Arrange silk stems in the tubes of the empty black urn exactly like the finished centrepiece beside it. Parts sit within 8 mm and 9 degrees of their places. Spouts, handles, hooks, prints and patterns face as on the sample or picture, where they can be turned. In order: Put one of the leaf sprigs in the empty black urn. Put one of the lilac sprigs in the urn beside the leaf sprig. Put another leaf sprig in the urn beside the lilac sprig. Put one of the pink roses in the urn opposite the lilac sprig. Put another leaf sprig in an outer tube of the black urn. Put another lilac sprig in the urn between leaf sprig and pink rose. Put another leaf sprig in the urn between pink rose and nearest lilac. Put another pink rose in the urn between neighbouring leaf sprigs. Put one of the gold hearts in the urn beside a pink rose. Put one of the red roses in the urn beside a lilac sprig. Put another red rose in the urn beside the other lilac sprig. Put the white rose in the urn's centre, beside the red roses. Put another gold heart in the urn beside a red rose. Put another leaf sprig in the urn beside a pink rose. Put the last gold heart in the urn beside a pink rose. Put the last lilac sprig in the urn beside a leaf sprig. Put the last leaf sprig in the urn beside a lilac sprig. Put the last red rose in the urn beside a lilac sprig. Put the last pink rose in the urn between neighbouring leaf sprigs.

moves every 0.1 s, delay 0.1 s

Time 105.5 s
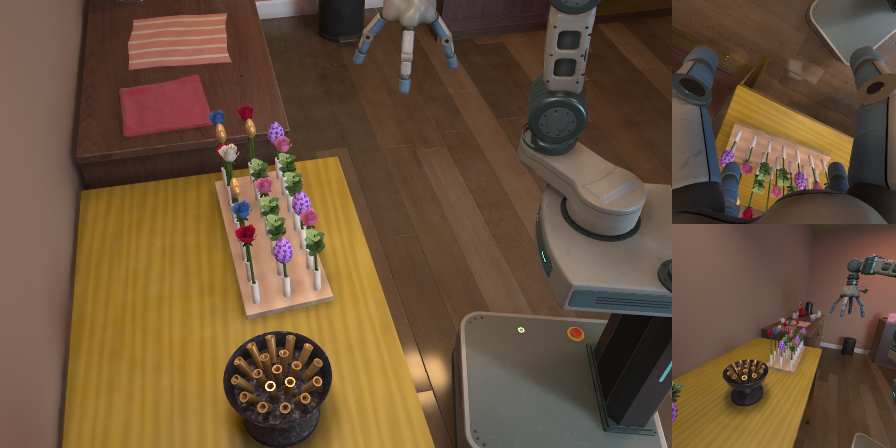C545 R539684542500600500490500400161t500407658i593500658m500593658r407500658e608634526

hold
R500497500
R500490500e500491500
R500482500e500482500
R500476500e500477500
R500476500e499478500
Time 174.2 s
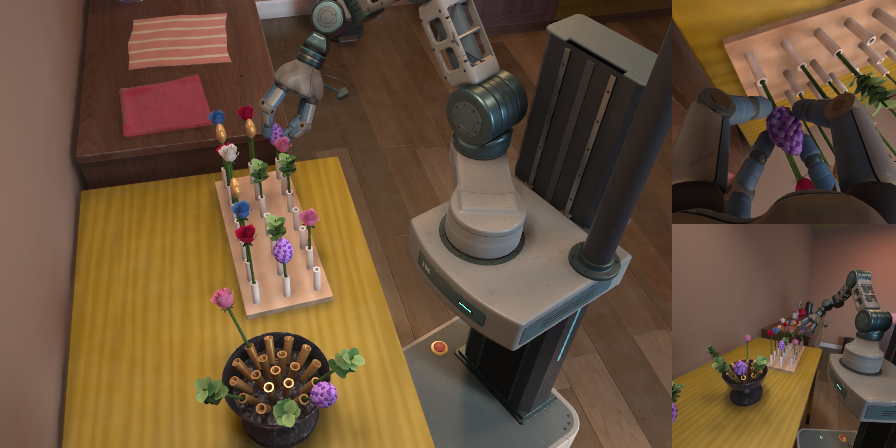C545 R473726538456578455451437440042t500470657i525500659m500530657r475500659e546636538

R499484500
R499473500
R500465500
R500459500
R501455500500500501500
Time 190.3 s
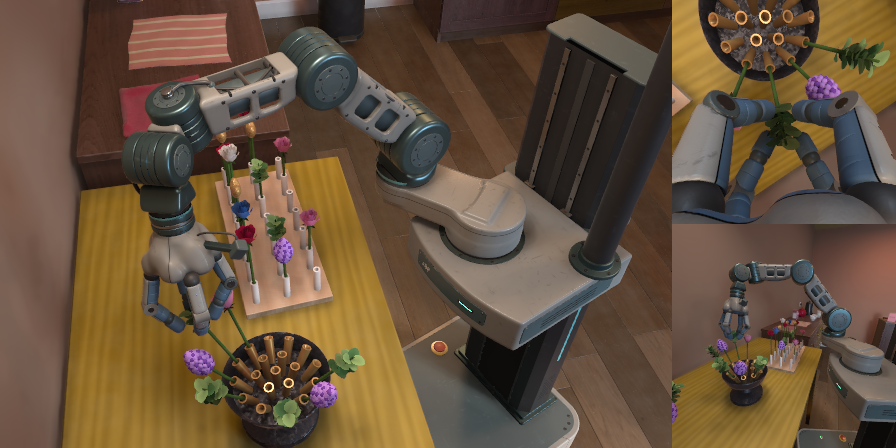C545 R451708401508596475409497458034t500474657i525500657m500527657r476500658e497639462

R503508499500500499500
hold
R500501500
R500500500
hold
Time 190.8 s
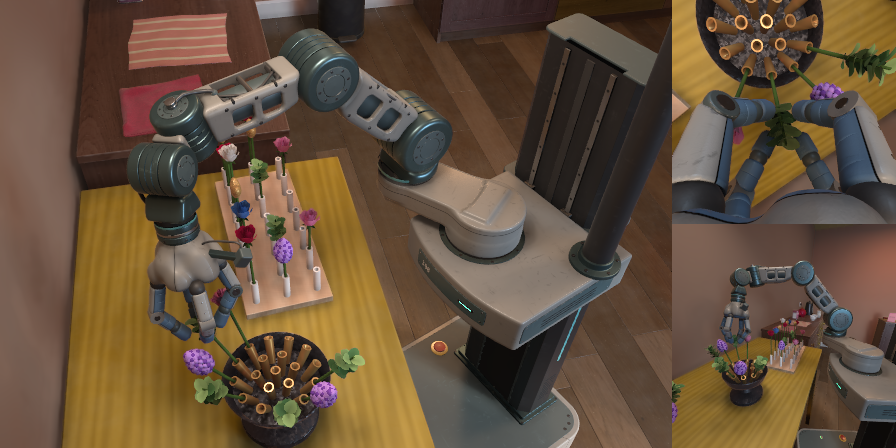C545 R452711401509596475409498458034t500474657i525500657m500527657r476500658e497639462

Ri485499493m499484493r517499492
hold
Re502493498
Re503488496
Rm499484493r517499492e503487495
Rt500505498i493500497m499492497r509500496
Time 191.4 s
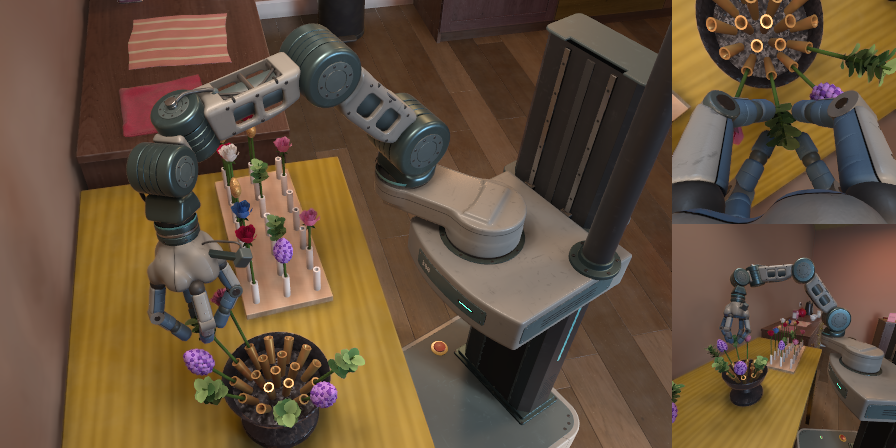C545 R452711401510596474409498458033t500474657i524500657m500527657r476500658e498635461

R500499500500500500500t500501500i501500500m500500501r499500500
R500498501t500498500i502500500m500502500r498500500
R500497501t500496500i504500500m500504500r496500500
R499494502t500490499i510500500m500510499r488500499
R499488503t500487499i513500500m500513499r485500499
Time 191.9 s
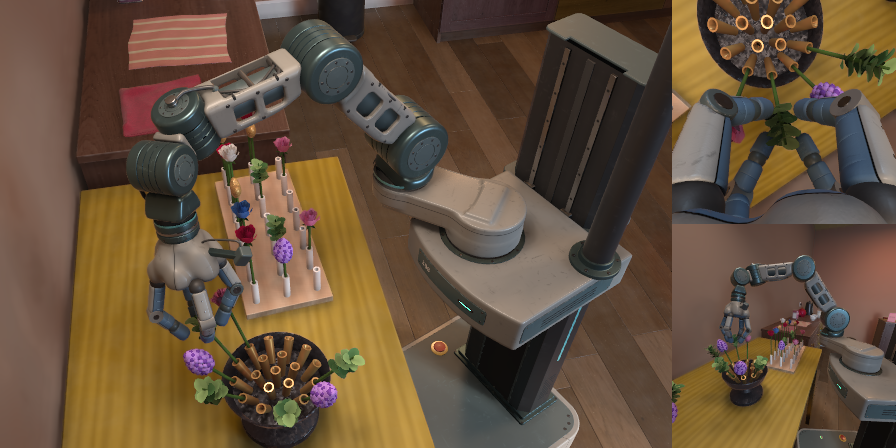C545 R452709401510596474409498458044t500469657i530500657m500532658r470500658e498635461

R499480507t500490500m500509500r489500500
R499473511m500504500
R502472521500500502500
R507477534499500504500
R513482547499500505500
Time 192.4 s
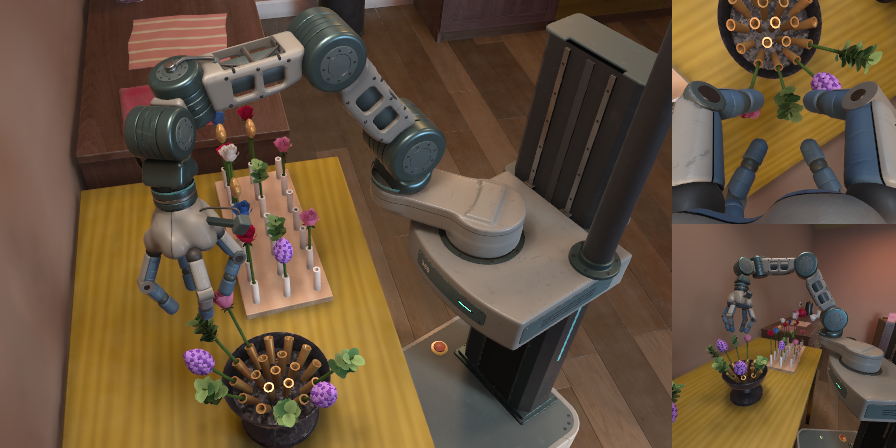C545 R452697410506596474409495458062t500459657i540500657m500540657r460500658e503630468

R516487553498500507500
R518491553498499508500
R519492554498499509500
R517494554499500509500
R517495554499500508500
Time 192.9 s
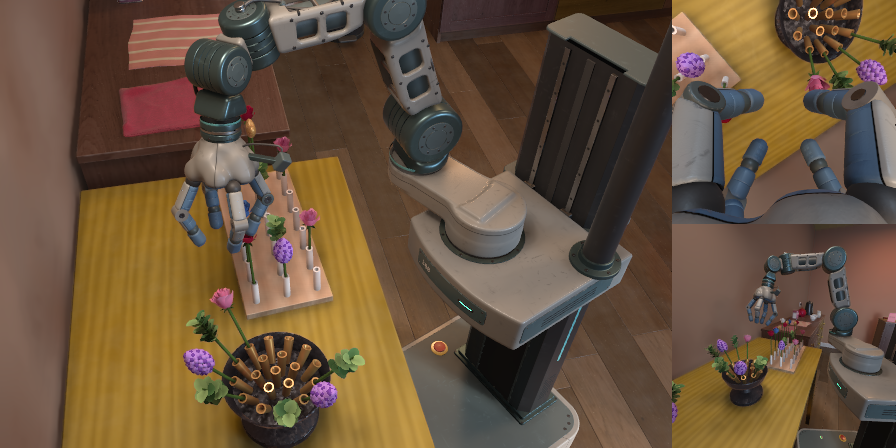C545 R461692438492595471411480459062t500459657i540500657m500540657r460500658e528622489

R517496554498499508500
R516498555498499508500
R515500556498500507500
R515502555498500507500
R515504555498500507500
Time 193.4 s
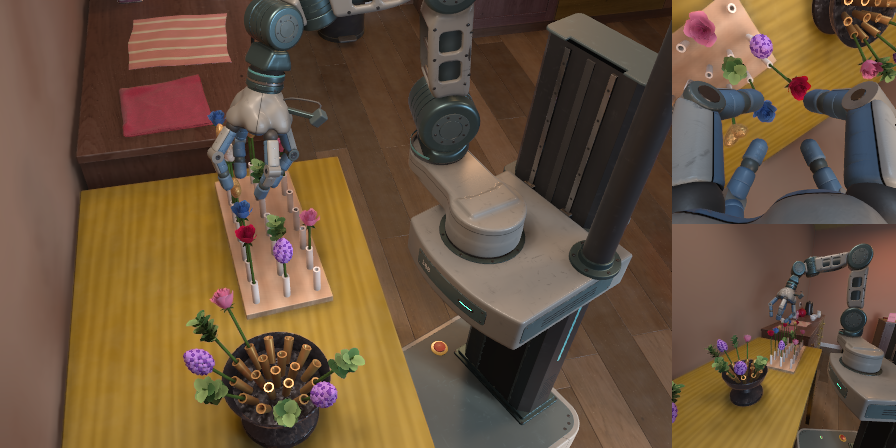C545 R469691467478592467416465459062t500459657i540500657m500540657r460500658e551620501

R514507555498500507500
R512510555498500507500
R511513554498500507500
R511515553498500507500
R511518553497500506500
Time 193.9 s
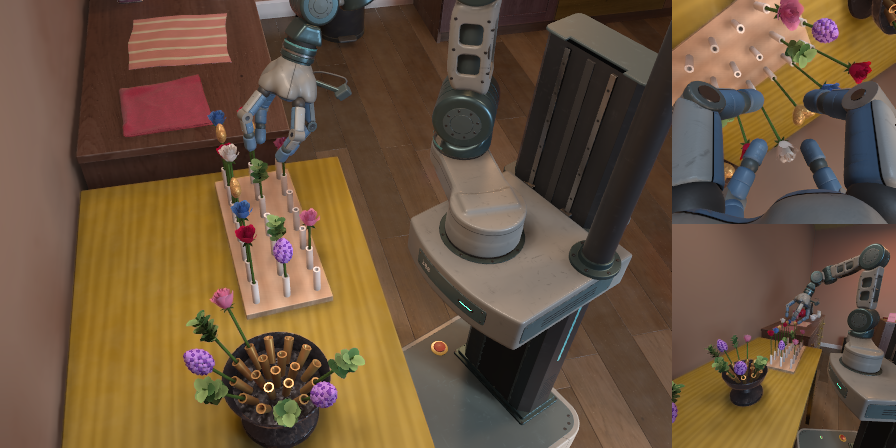C545 R476697495467587463421453460062t500459657i540500657m500540657r460500658e561620506

R510521553497500506500
R509523552497500506500
R508524549498500504500
R507525547499500503500
R504524538
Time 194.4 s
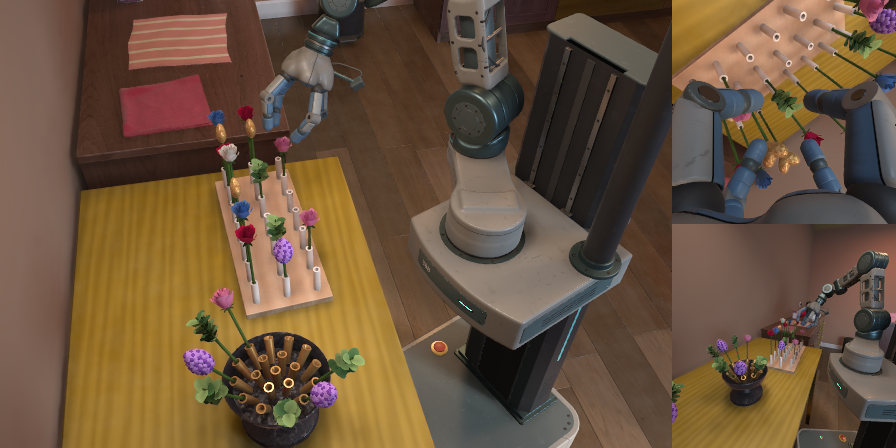C545 R480709521459581458426444462062t500459657i540500657m500540657r460500658e558623519

R501521525500501501500
R499514511
R499507504
hold
hold
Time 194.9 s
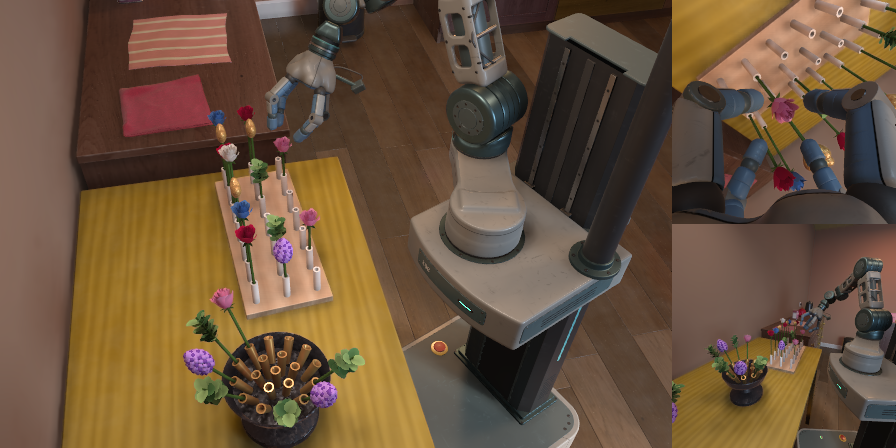C545 R480715529458581459427443463062t500459657i540500657m500540657r460500658e555626525

hold
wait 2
R496507495t500511500i489500500m500488500r513500500
R492514491
R491516491t500512500i489500500m500488500r513500499
R493512494t500512500i488500500m500488500r508500499
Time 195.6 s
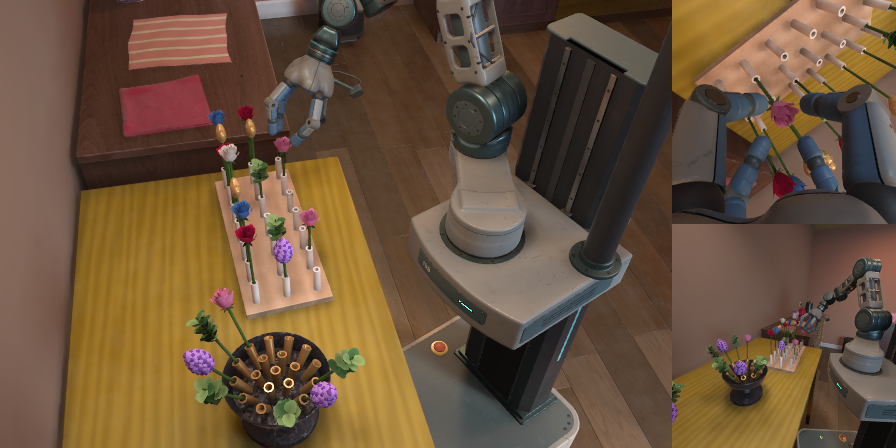C545 R478719526458581459427443463043t500469657i531500657m500531658r470500658e552626525

R497507496500500500500t500505500i494500500m500495500r506500500
R499504498t500505500i495500500m500495500r505500500
R499502499t500502499i497500499m500498499r501500499
Rt500505498i491500497m500492497r506500497
Rt500508496i485500493m500486493r512500494
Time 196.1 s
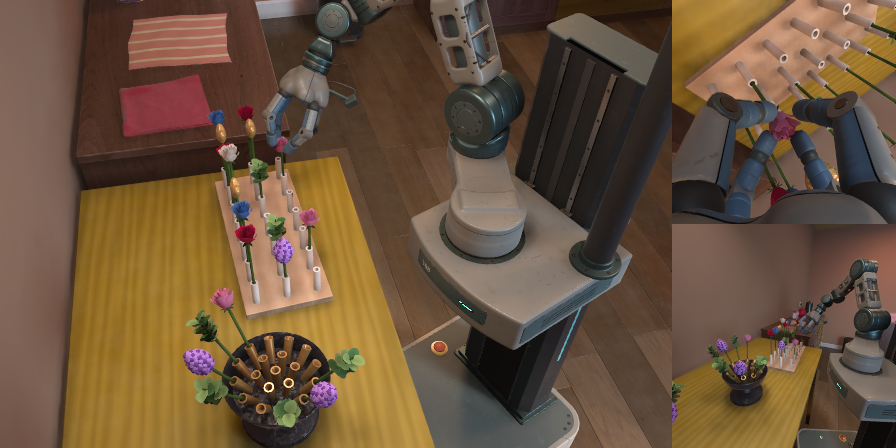C545 R477721525458581459427443463026t500478657i524500658m500523657r477500657e551627525

Rt500509496i484500493m500484493r514500494
Ri485500493m500485493
hold
Ri485500493
Rm500486494
hold
R500499500
R500493500
R500484500t500507497i487500494m501489495r510500495
R500473500t500505498i489500495m501491496r508500496
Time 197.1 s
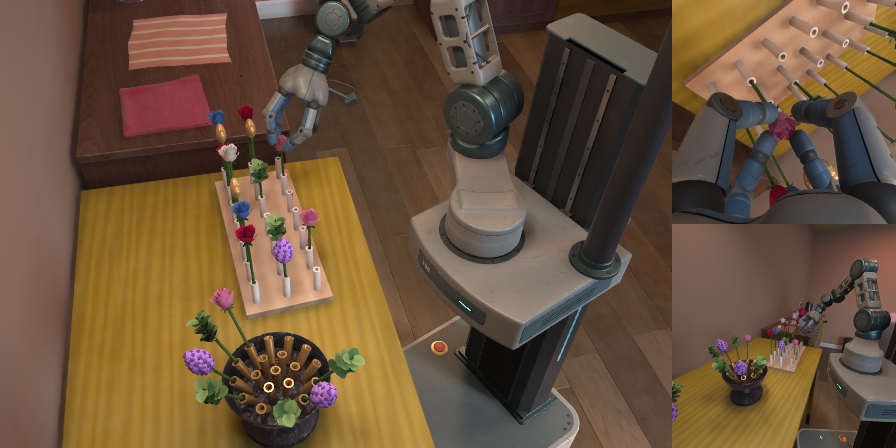C545 R477718525458581459427443463025t500478657i524500657m500522657r477500657e552626524

R500465499m501491496
R500465496m501491496
R501468491t500506497i488500494m501489495r510500495
R501472478501500498500t500507497i486500493m501488494r512500495e513494483
R500474464503500497500t500508497i485500493m501486494r513500494
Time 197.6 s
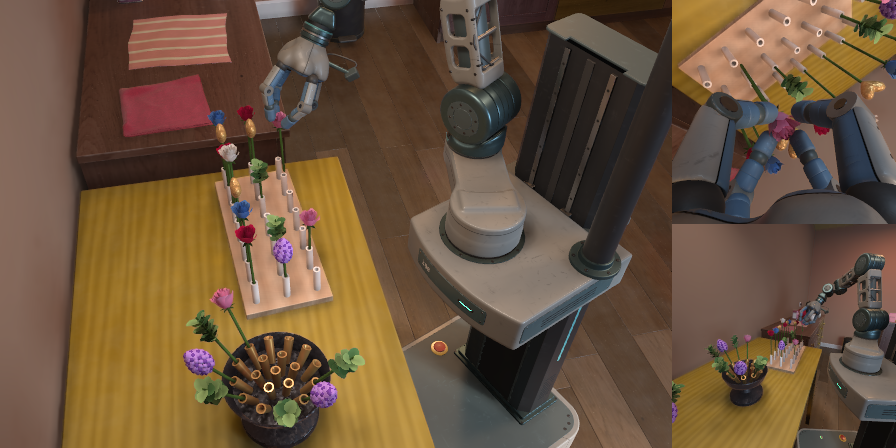C545 R477702521459582459426444462025t500478656i523500657m500522657r477500656e558622517

R500475454505499496500m501486494
R500476449506499496500m501487494
R500477448507499496500m501487494
R501478447507499497500
R502479447506499498500
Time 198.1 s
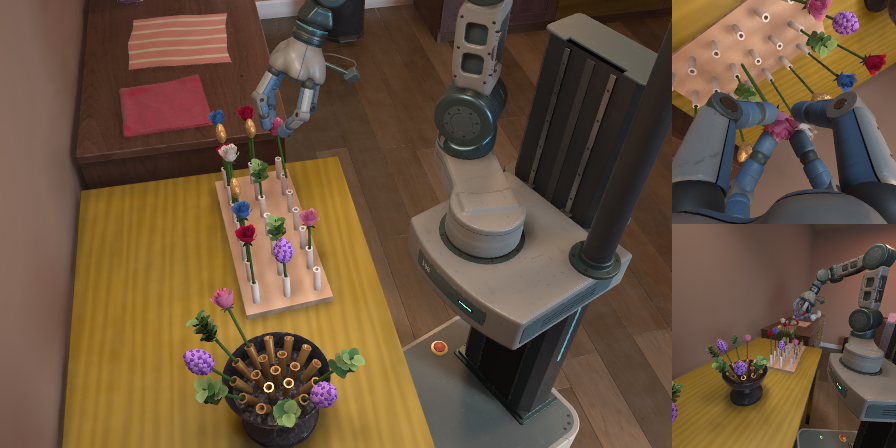C545 R477689495465588469423454456025t500478657i523500657m500522657r477500656e567620503

R503480447505499498500
R504481446504499499500
R503483445504498499500
R503486445504498499500
R502488445504499499500e480502511
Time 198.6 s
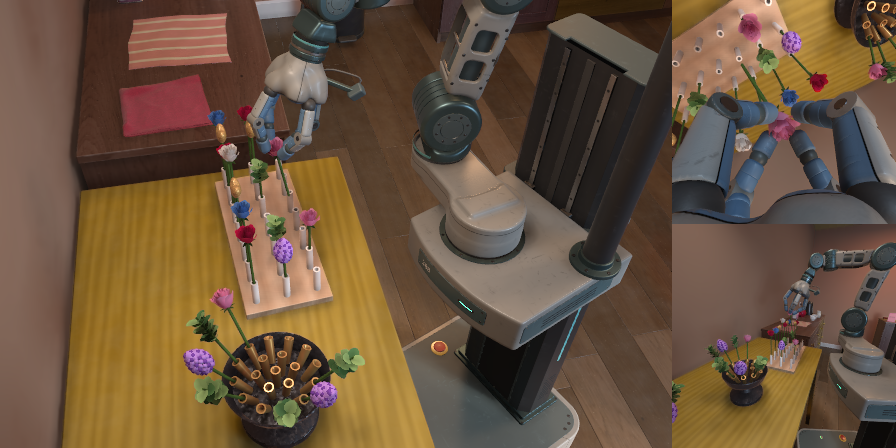C545 R479680467468592476423460451025t500478657i523500657m500522657r477500656e568622503

R501492444504499500500
R501494443505499500500
R499498443505499500500
R498502443505500499500t500507497i487500494m501488494r512500495
R497505444505500499500t500506498i488500495m501490496r510500496
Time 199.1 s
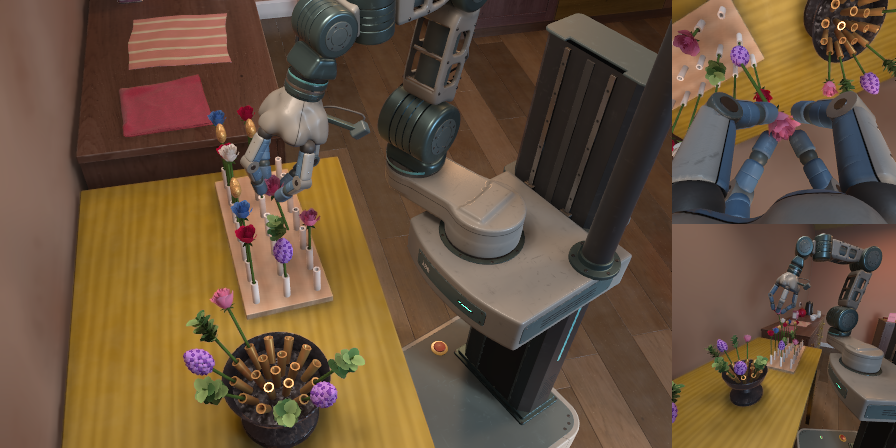C545 R479678437469594483423465446025t500478657i523500657m500522657r477500656e548621500

R496507444505499499500t500505498i490500495m501491496r509500496
R495509444505499499500m501491496
R494509444504499499500t500506497i488500494m501489495r510500495
R493510444504499500500t500506498i489500495m501490496r510500496
R493510445504499500500i487500495m501489495r511500495
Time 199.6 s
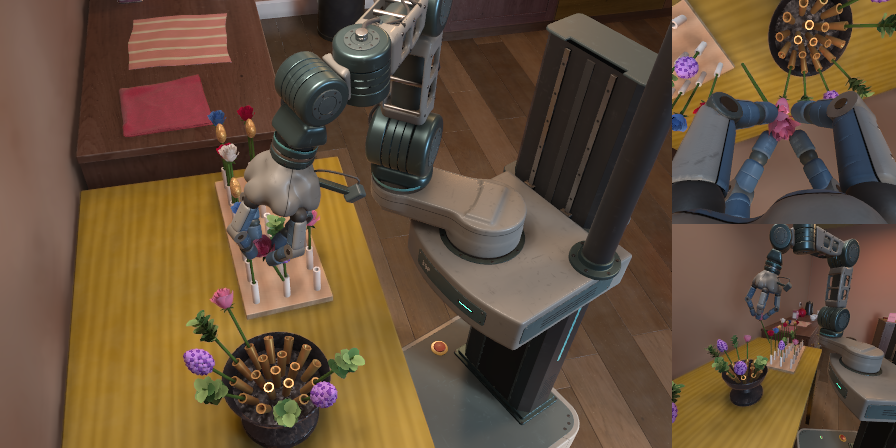C545 R476682408472596491423472442025t500478657i523500657m500522657r477500657e531620473

R493511445505499499500t500508497i486500494m501487494r513500494
R493511445505499499500i485500494m501486494
R492512444504499499500i485500493m501486494
R492511445504499499500m501486494
R492512445504499500500m501487494
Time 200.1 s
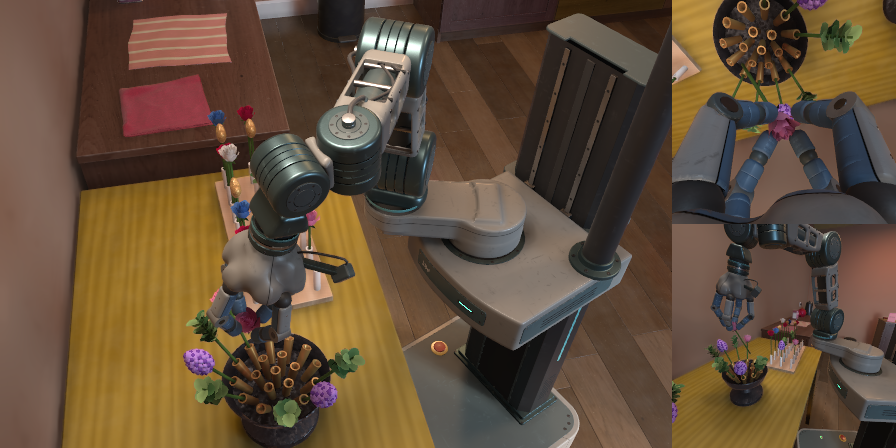C545 R472688379475597499423480439025t500478657i523500657m500522657r477500657e522625439

R493513446503499500500
R494513452502500500500
R494512462
R497513478
R500513492
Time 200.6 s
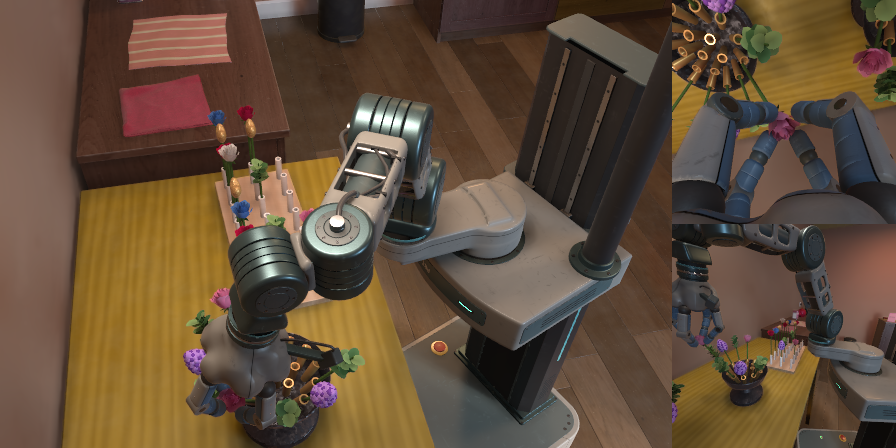C545 R469695357476597503423483438025t500478657i523500657m500522657r477500657e519633412

R500508501
Rt500506497i487500494m501489495r511500495
Rt500505498i490500495m501491496r509500496
Rm501491496
Rm501491496
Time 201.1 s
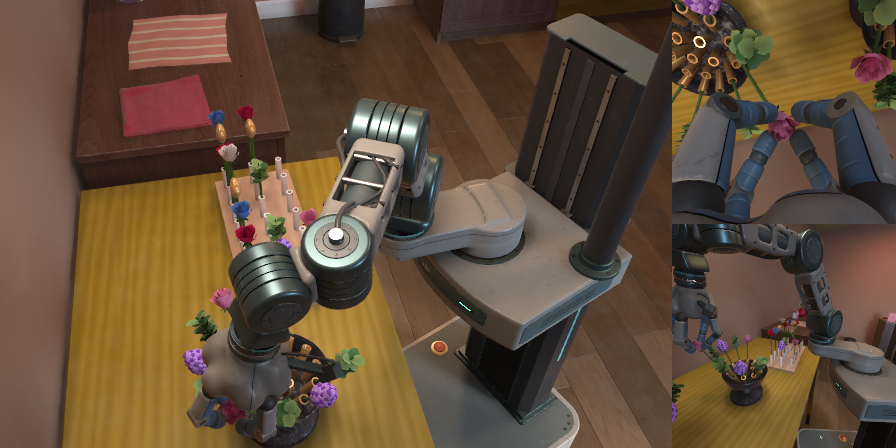C545 R469697357476597502424482438025t500478657i524500657m500522657r477500657e519634414

Rm501491496
R500499500501500500500
R500496503
R499494506
R498493508
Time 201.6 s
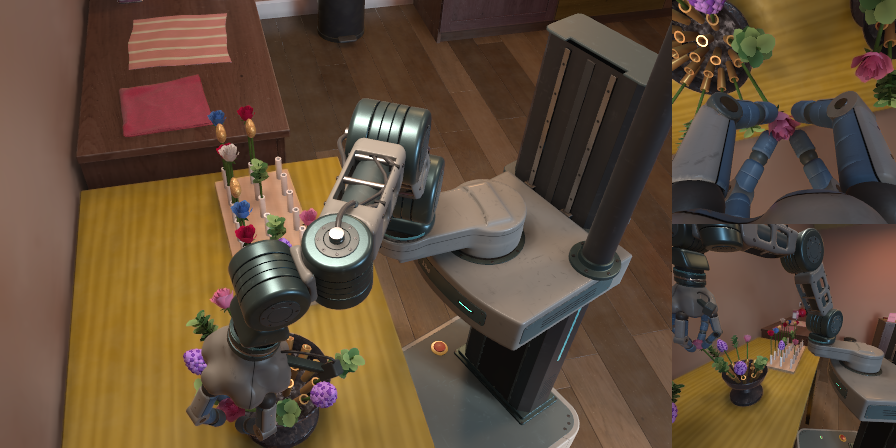C545 R469696359476597503424483438025t500478657i524500657m500522657r477500657e519633414

R498494507
hold
R500499501
hold
hold
R501503496501499501500
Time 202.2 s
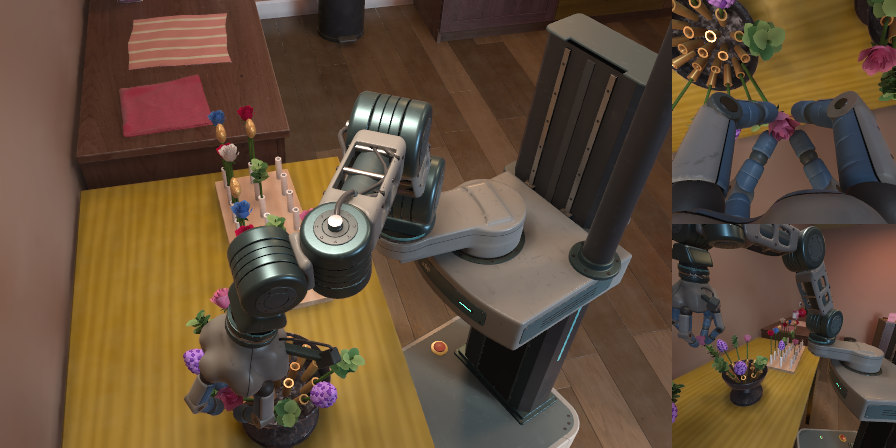C545 R469694360476597503424483438025t500478657i524500657m500522657r477500657e519632415

R501506493502499502500
R502509494
R502510498501499501500
R501510504e497506507
R502511506
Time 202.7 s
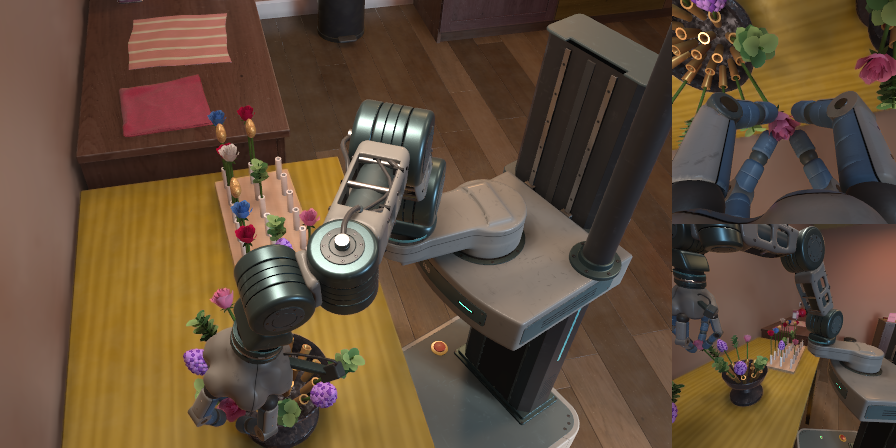C545 R469698359474596505425483436025t500478657i524500657m500522657r477500657e520634413

R503513507
R503514508
R502515508
R501514507501500499500
R501511504
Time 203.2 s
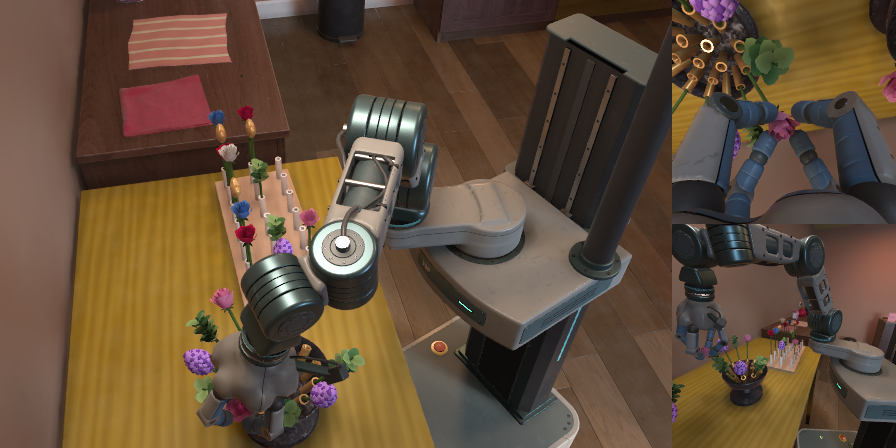C545 R471706362473596505425483436025t500478657i524500657m500522657r477500657e518636419

R501508502501500499500i490499496m501491496r509499496
Ri490499496m501491496r509499496
R500501501i490499496m501491496r509499496
Ri489499496m501491496r509499496
Ri489499496m501491496r509499496
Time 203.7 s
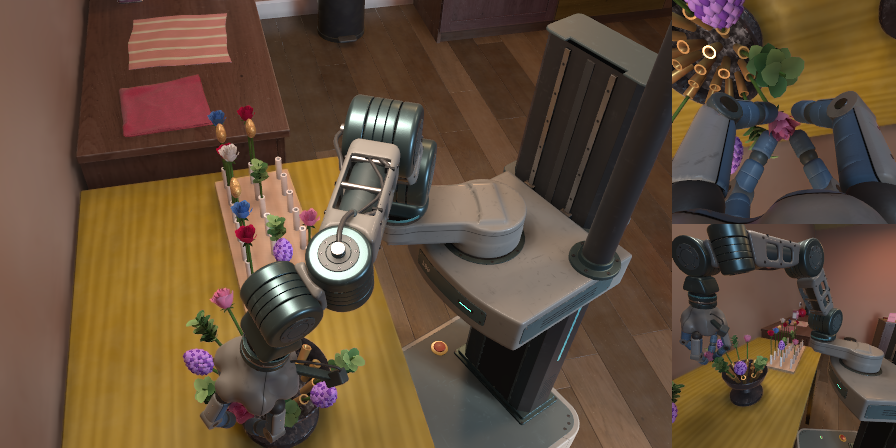C545 R471708363475597506425484436025t500478657i524500657m500522657r477500657e518636419

Ri489499495m501491496r509499496
Rt500502499i495500498m501495498r505500498
R500499500t500501500i500500499m500501500r501500500
R500498500t500498500i502500500m500502500r498500500
R501498500t500496500i504500500m500504500r496500500
R502494500t500489500i510500500m500511500r489500500
R503488499t500483500i516500500m500517500r485500500
R504482502t500487500i512500500m500513500
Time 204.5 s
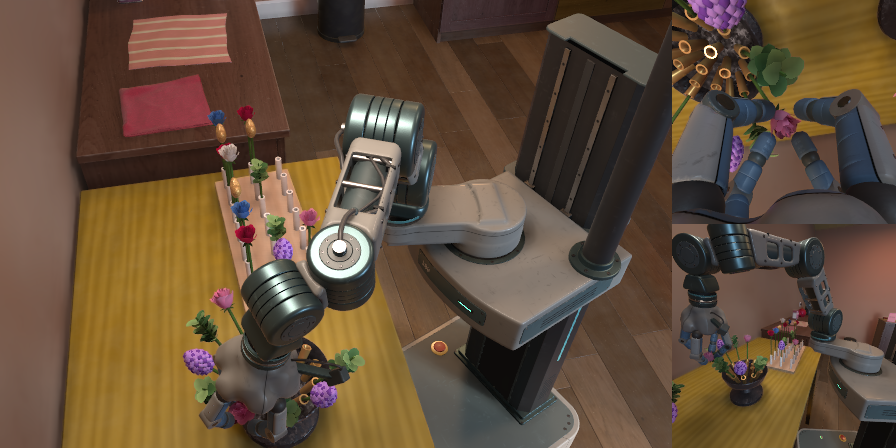C545 R471706363475597506425484436041t500470657i531500657m500530657r469500657e519635419

R505479509r493500500
R503479522500501501500
R501481537500503501500
R499483548499506501500
R498484554497509500500
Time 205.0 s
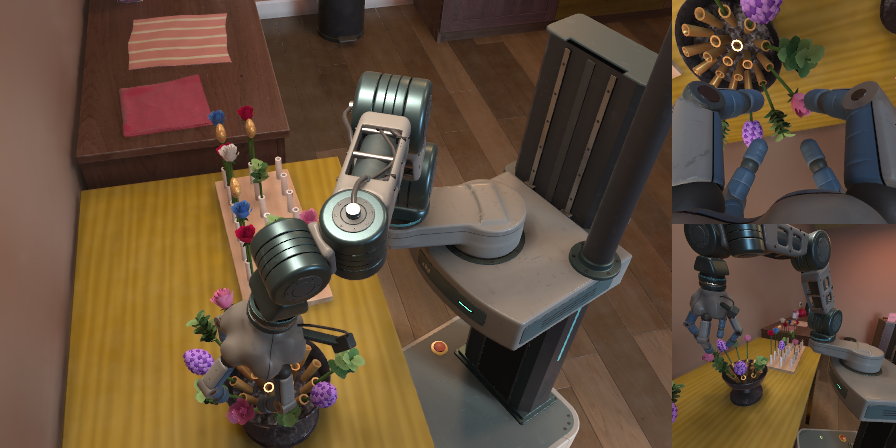C545 R473696374474596506423483438062t500460657i541500657m500540657r460500657e521628432

R498486555497510501500
R499488555497511501500
R499490555496512501500
R499491556496512501500
R499492557496512500500
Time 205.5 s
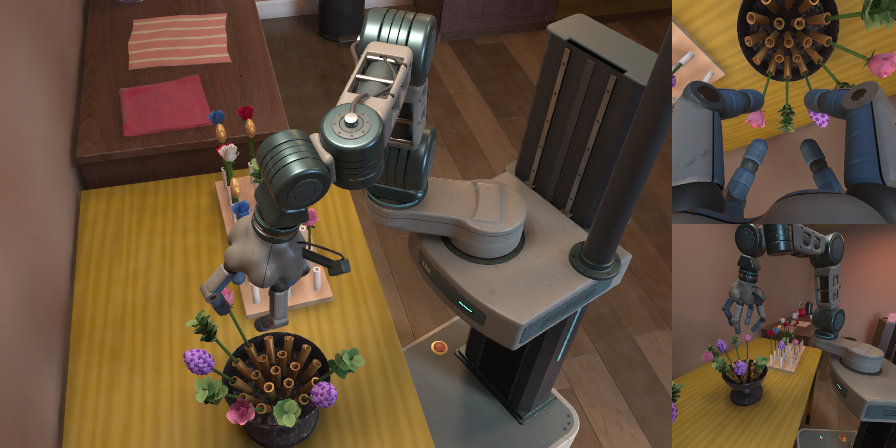C545 R472690403472596504413477456062t500459657i541500657m500540657r460500657e526622460

R499493556496512500500
R498494556496512501500
R498495557496513501500
R499496557496513501500
R499497557496513501500
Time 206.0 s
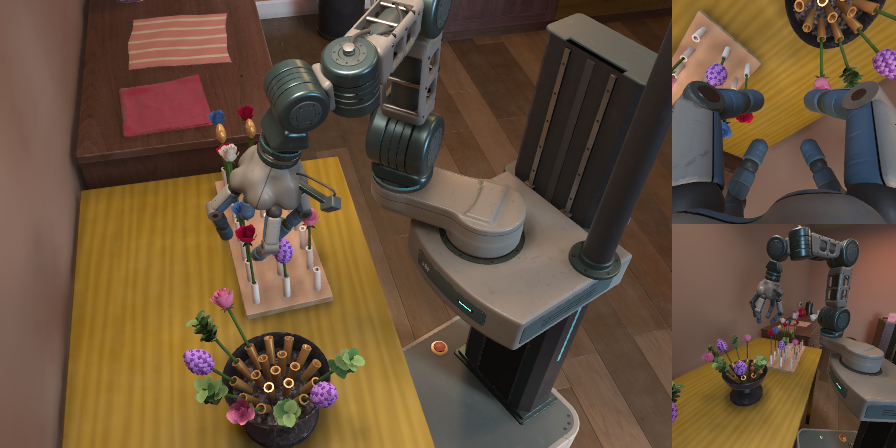C545 R472686433471596503406472478062t500459657i541500657m500540657r460500657e536620485

R498498557496513501500
R498500556495513501500
R498501556495513502500
R498502557495513502500e532499522
R497504557495513502500
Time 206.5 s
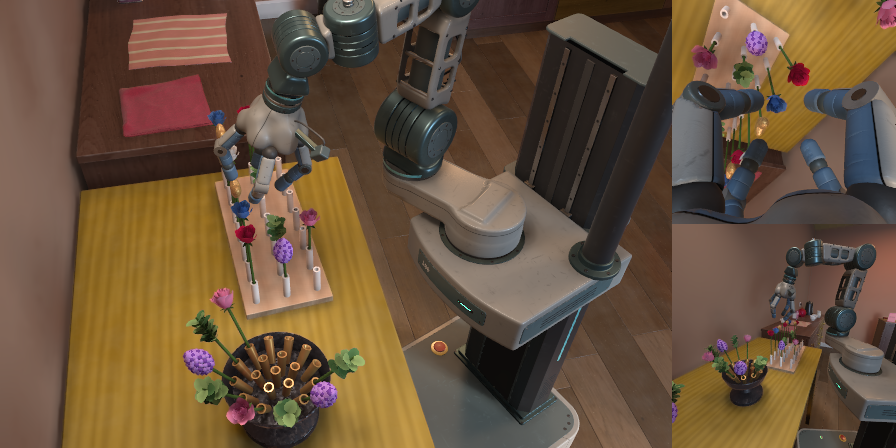C545 R471686462469595502405469503062t500459657i541500657m500540657r460500657e552620500

R498506557494513502500
R496508555494513503500
R495510555494514503500
R496511556494514502500
R495513555494513502500
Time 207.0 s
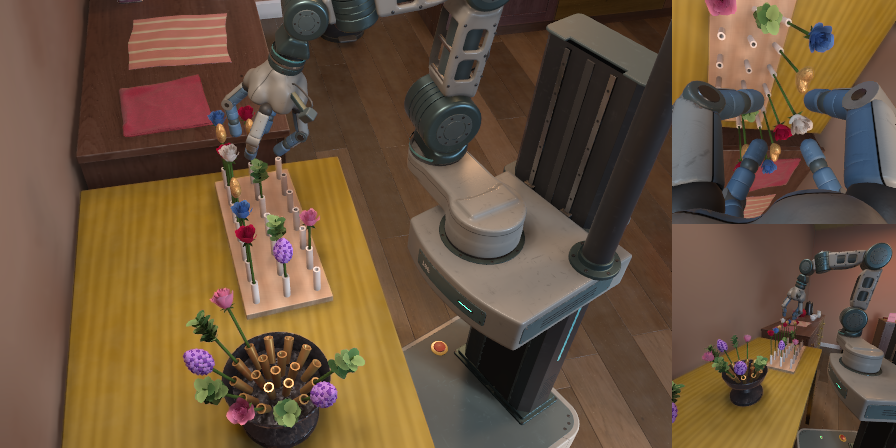C545 R469690492465594500410467529062t500459657i541500657m500540657r460500657e563620502

R495515553495511502500
R495516552496508502500
R494517543497505501500
R494516530
R495513517500501500500
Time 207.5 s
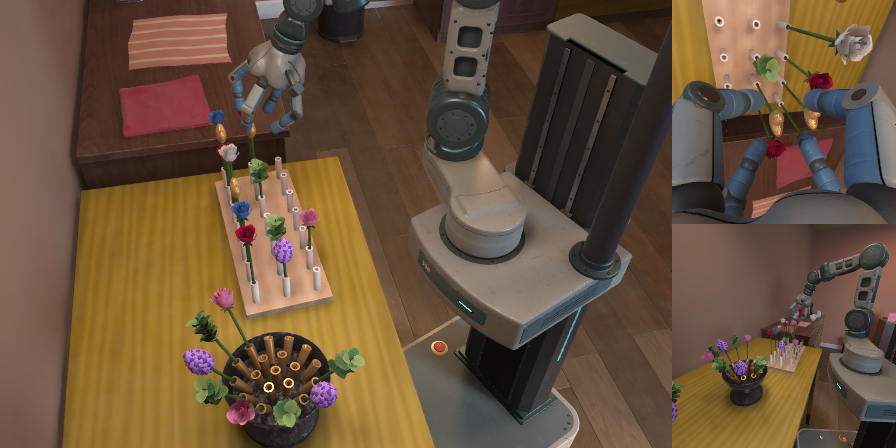C545 R466698517463593497417468545062t500459657i541500657m500540657r460500657e558620505

hold
hold
hold
hold
R497509500500501501500t500504500i495500500m500496500r504500500
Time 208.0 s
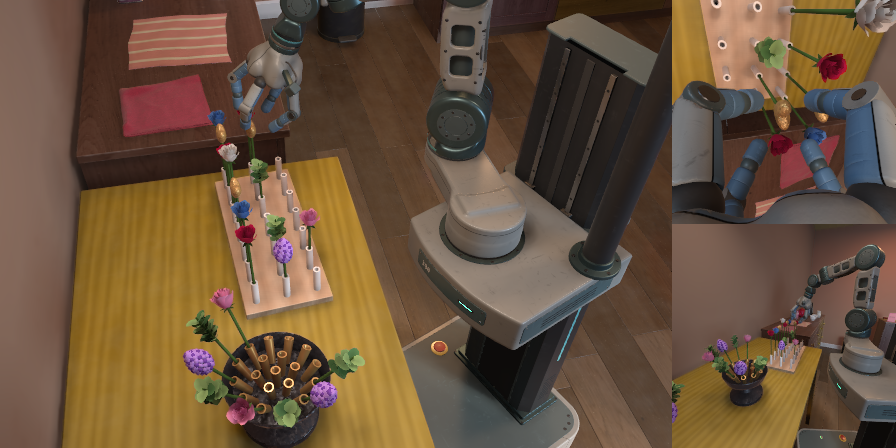C545 R465701520463593498417468545062t500459657i541500657m500540657r460500657e557620505

R494518501
R494520501500502500500t500504500m500496500r504500500
R495514500t500504500i495500500m500496500r504500500
R497508499t500504500m500496500r504500500
R498504499t500504500i495500500m500496500r504500500
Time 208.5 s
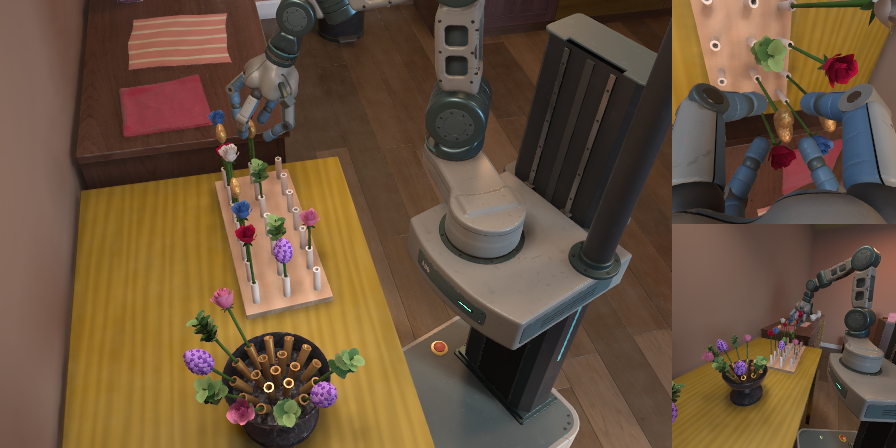C545 R463708520462593499418467547051t500465657i534500657m500535657r465500657e552620506

Rt500504500i495500500m500496500r504500500
Rt500504500i495500500m500496500r504500500
Rt500504500i495500500m500496500r504500500
Rt500504500i495500500m500496500r504500500
Rt500504500i495500500m500496500r504500500
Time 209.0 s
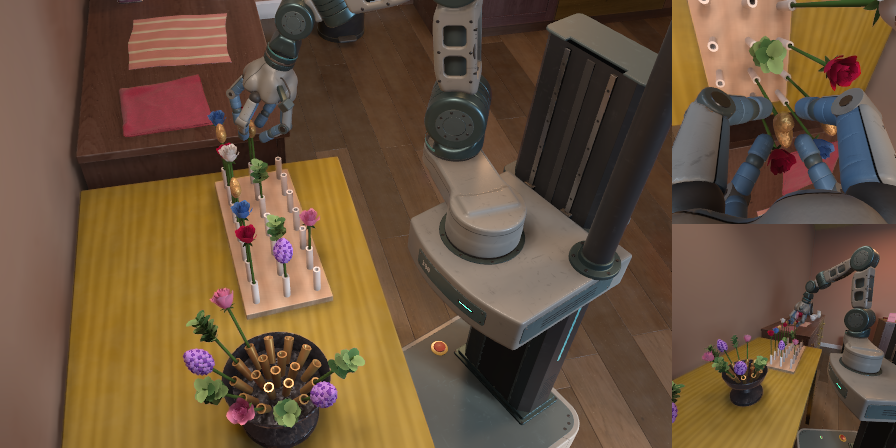C545 R462709520462593499418467547039t500472657i527500657m500529657r471500657e552620506

Rt500504500i495500500m500496500r504500500
Rt500504500i495500500m500496500r504500500
Rt500504500i495500500m500496500r504500500
Rt500504500i495500500m500496500r504500500
R500499500t500504500i499500500m500496500r504500500
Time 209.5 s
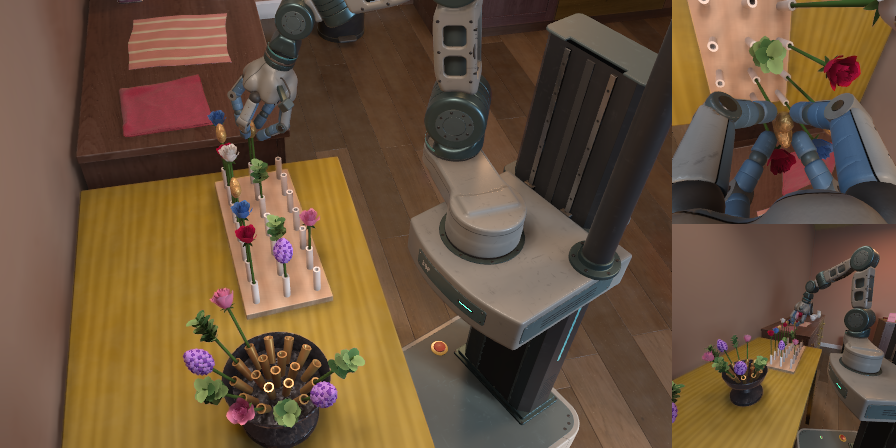C545 R462709520462593499418467547027t500478657i521500658m500523657r477500657e552620506

R500492500t500504501i501500500m500500501r499500500
R500483500t500504501m500501500r499500500
R501472500t500502500
R501463501t500503498i492500497m500492497r508500498
R500457501499500500500t500506496i487500494m500485494r513500495e510499500
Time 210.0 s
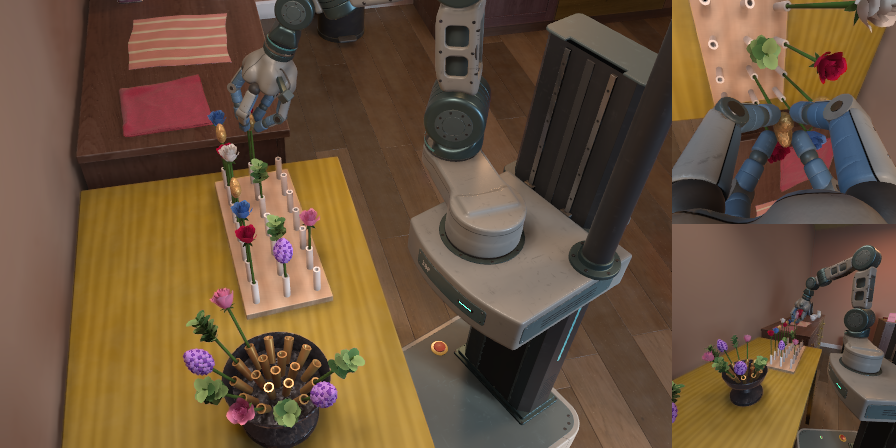C545 R463700520462593499418467547023t500482658i522500658m500524658r476500658e555620505

R501453499499499500500t500509495i483500492m500482492r517500493e508500501
R503448497500497501500i485500493m500484493e508500499
R504446492501495501500m500485493e506500498
R508450480502493501500
R511457469502491500500
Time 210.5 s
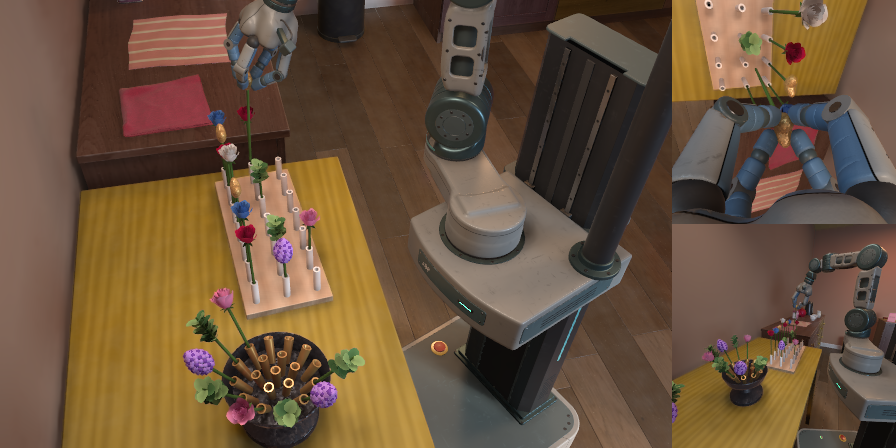C545 R464674518461592497416466543019t500483657i519500657m500521657r479500657e560620504

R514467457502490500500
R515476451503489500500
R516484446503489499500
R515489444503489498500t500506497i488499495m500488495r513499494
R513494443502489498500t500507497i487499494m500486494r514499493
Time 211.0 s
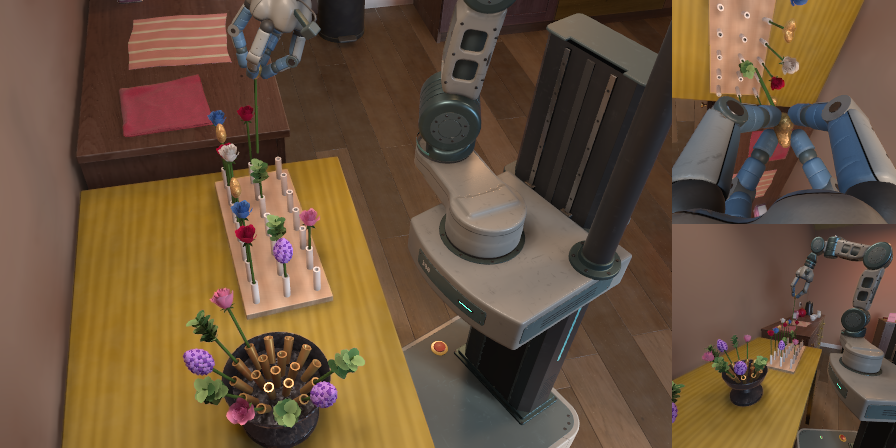C545 R472659495462592495410464525019t500483657i519500657m500521657r479500657e565621499

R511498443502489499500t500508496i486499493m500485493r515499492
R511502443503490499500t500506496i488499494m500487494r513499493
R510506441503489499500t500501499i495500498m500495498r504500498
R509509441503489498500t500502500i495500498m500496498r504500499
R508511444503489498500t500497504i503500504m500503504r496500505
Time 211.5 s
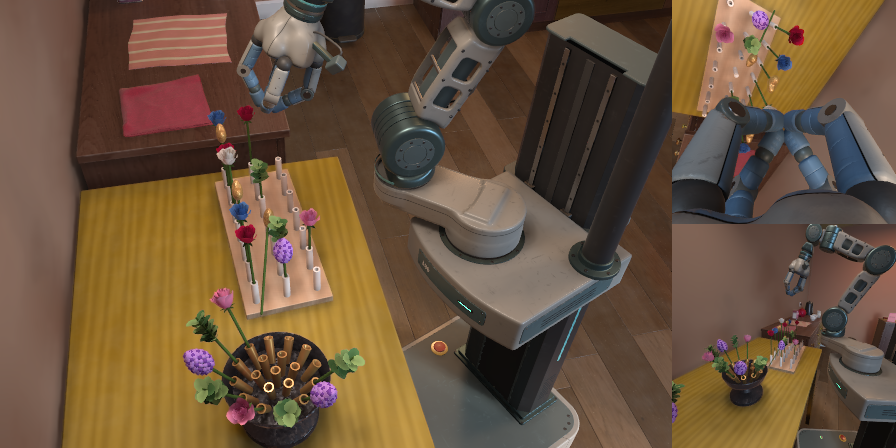C545 R478660465464593492407464505005t500488654i511500654m500512654r488500653e565629482

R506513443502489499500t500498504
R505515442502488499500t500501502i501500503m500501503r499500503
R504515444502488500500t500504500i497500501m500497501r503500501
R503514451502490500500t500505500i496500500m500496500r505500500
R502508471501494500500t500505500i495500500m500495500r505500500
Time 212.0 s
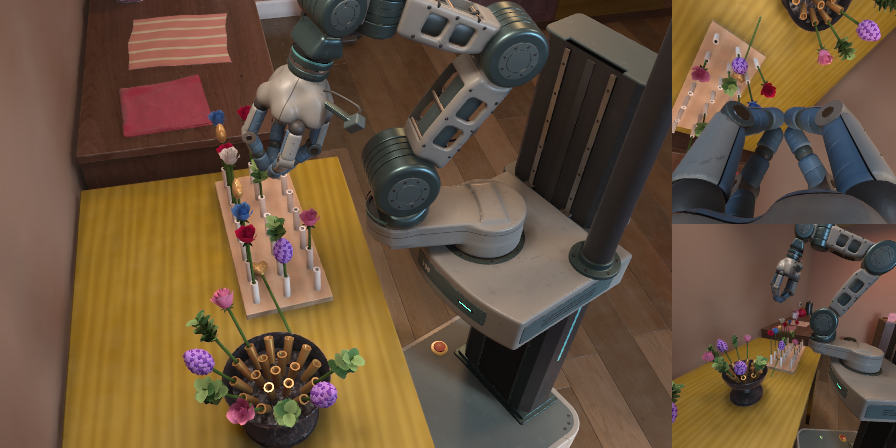C545 R480667436467594490407466485006t500488658i512500658m500513658r487500658e567630457

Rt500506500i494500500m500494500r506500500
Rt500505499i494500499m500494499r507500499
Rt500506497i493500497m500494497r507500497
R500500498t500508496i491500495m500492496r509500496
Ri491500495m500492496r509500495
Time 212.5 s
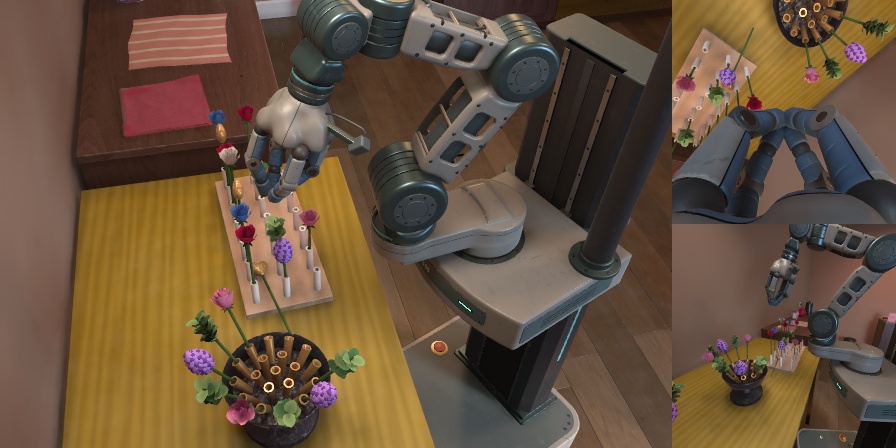C545 R481668431468594490408466481002t500490659i511500659m500511659r489500659e567630455

Rm500492496
R500501500500499500500t500506497r508500496
R502509500502496500500t500501497i497500497m500497497r503500497
R503518501503493499500t500492498i506500498m500506498r494500498
R505529500505488499500t500487499i513500499m500512499r488500499
